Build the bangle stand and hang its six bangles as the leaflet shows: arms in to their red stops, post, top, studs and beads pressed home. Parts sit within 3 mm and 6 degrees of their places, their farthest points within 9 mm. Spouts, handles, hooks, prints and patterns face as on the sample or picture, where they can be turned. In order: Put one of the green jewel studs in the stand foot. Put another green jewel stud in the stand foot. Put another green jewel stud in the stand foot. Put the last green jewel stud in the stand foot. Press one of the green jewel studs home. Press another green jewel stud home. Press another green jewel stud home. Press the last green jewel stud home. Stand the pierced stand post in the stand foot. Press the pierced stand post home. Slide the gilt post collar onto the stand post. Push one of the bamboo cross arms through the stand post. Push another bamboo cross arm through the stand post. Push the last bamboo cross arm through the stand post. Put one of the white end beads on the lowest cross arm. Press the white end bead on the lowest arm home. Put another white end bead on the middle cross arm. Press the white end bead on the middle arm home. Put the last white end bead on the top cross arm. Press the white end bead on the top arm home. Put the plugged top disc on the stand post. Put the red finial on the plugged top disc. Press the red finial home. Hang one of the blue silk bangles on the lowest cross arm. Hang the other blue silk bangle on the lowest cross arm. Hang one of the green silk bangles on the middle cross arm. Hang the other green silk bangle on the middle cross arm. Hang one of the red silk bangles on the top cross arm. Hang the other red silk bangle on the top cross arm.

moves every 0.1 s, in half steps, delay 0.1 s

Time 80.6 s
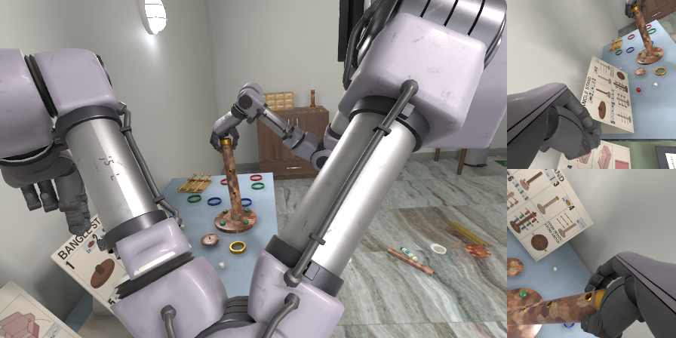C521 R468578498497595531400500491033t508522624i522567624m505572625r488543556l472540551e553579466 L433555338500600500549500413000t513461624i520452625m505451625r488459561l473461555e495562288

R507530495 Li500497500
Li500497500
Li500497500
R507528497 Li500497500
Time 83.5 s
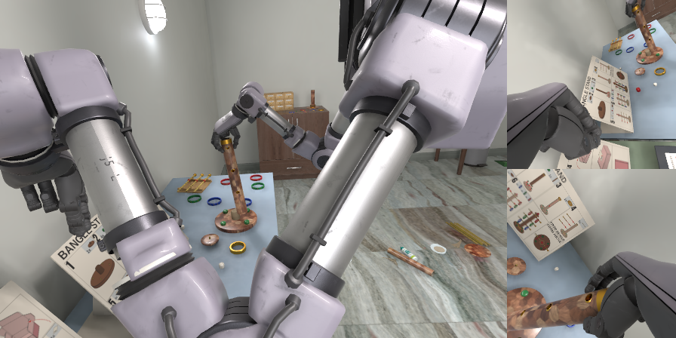C521 R469579498498595531401501490032t505522623i522567624m505573625r488543556l472540551e555579467 L433555338500600500549500413000t513461624i520452625m505451625r488459561l473461555e495562288

R500518500 Li500497500
R499512498t511540485m500478491 Li500497500
Li500497500
R500502500 Li500497500
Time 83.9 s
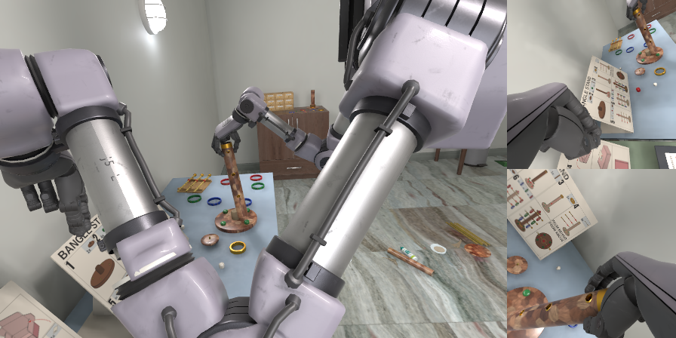C521 R469582498498595531401501490033t506522623i522567624m505573625r488543556l472540551e556580466 L433555338500600500549500413000t513461624i520452625m505451625r488459561l473461555e495562288

Li500497500
Li500497500
Li500497500
Li500497500
R500500500500502500500 Li500497500
R498500501500504500500 Li500497500
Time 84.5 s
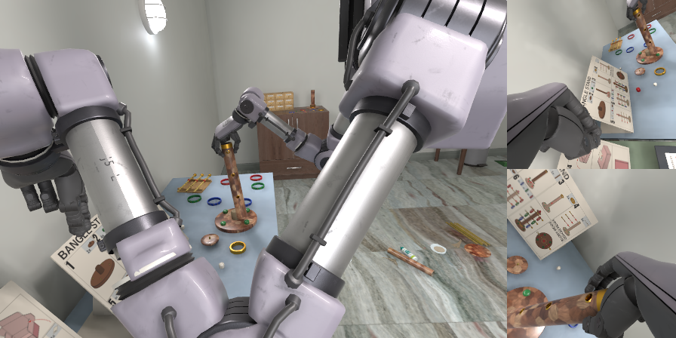C521 R469582498498595531400501490033t506522623i522567624m505572625r488543556l472540551e556580466 L433555338500600500549500413000t513461624i520452625m505451625r488459561l473461555e495562288

R498498501500506500500 Li500497500
R498498501500506500500 Li500497500
R500500500500506500500 Li500497500
Li500497500
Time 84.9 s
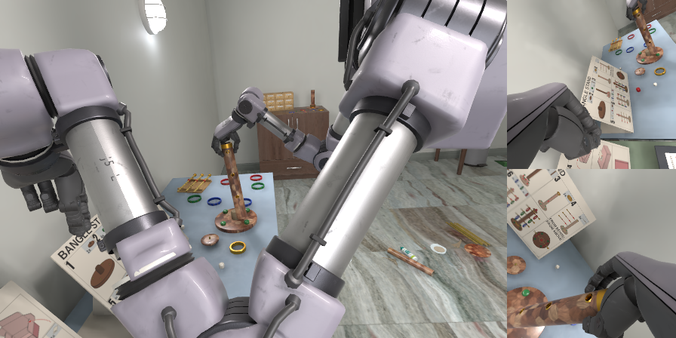C521 R469582498500595530400501494033t506522623i522567624m505572625r488543556l472540551e555580464 L433555338500600500549500413000t513461624i520452625m505451625r488459561l473461555e495562288

Li500497500
Li500497500
Li500497500
Li500497500
R500500500500502500500 Li500497500
R498500501500504500500 Li500497500
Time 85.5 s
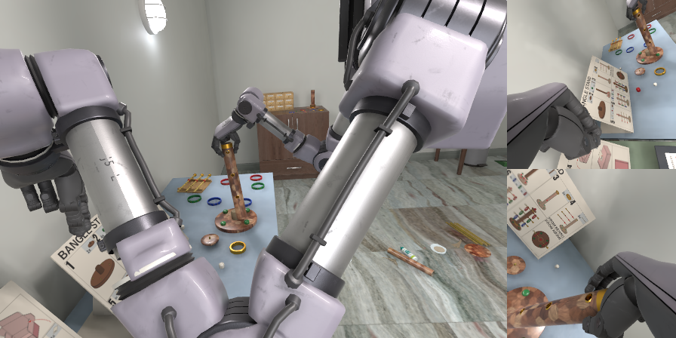C521 R469582498500595530400501495033t506522623i522567624m505572625r488543556l472540551e554580464 L433555338500600500549500413000t513461624i520452625m505451625r488459561l473461555e495562288

R498498501500504500500 Lt501495499i500497500
R498498501500504500500 Li500497500
Li500497500
R500500500500502500500 Li500497500
